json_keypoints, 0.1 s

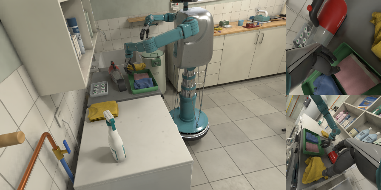R 396 -200 1120, 14 28 -95, 43 85 32, 78, tips 15 0 125, 21 93 125, 4 93 125. L 512 107 925, -48 -3 -88, -86 -19 48, 22, tips 15 -28 125, 21 -65 125, 4 -65 125. Base. Camera 300 1499 1555, 9 -84 -53, -99 -4 -10
{"right": {"points": [379.0, -233.7, 1233.7, 375.0, -241.2, 1104.4, 417.1, -158.2, 1135.4], "thumb": [14.9, 0.4, 124.7], "index": [21.2, 93.5, 125.0], "middle": [4.3, 93.3, 125.3]}, "left": {"points": [570.2, 110.2, 1030.1, 494.3, 103.0, 935.0, 530.7, 111.0, 914.8], "thumb": [15.0, -28.0, 124.6], "index": [20.8, -65.4, 125.1], "middle": [4.0, -65.3, 125.1]}, "base": [0.0, 0.0, 0.000]}

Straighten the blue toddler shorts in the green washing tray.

{"right": {"points": [379.1, -233.5, 1233.8, 375.2, -240.9, 1104.5, 417.2, -158.2, 1135.4], "thumb": [15.2, 0.9, 124.7], "middle": [4.4, 93.0, 125.2]}, "left": {"points": [570.6, 110.6, 1033.3, 495.5, 103.9, 937.6, 531.8, 111.8, 917.8], "thumb": [15.2, -27.6, 124.9], "index": [20.9, -65.2, 125.0], "middle": [4.0, -65.9, 125.4]}}
